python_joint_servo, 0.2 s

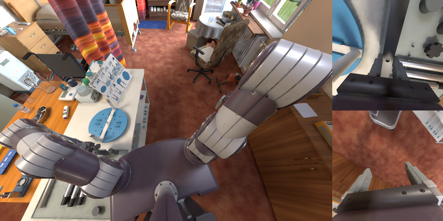R joints 58 -5 20 122 -1 43 0, 204 -418 396, -1 0 -100, 85 53 -1, 94. L joints 49 47 42 87 -1 4 25, 280 439 78, 0 0 -100, -96 29 0, 30. Torso joints 867. Base. Camera 6 -17 926, 48 -14 -87, -27 -96 0
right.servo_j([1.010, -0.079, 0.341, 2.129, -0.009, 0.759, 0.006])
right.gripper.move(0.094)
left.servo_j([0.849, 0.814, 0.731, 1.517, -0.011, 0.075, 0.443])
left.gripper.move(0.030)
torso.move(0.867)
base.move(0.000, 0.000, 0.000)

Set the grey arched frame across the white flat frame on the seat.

right.servo_j([1.012, -0.078, 0.341, 2.128, -0.009, 0.758, 0.004])
left.servo_j([0.842, 0.759, 0.741, 1.566, -0.014, 0.069, 0.452])
left.gripper.move(0.000)
